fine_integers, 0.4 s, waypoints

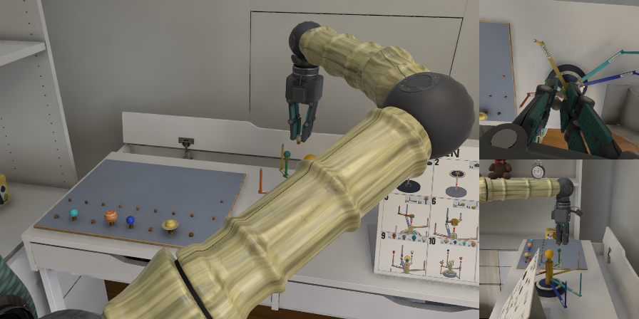R 817 -469 232, 0 0 -100, -33 -94 0, 16. Camera -195 -419 669, 88 10 -46, 11 -99 0
81718,-46854,23197,-30944,5271,77,1585

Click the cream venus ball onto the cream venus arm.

83194,-52207,20117,-30936,5489,45,0
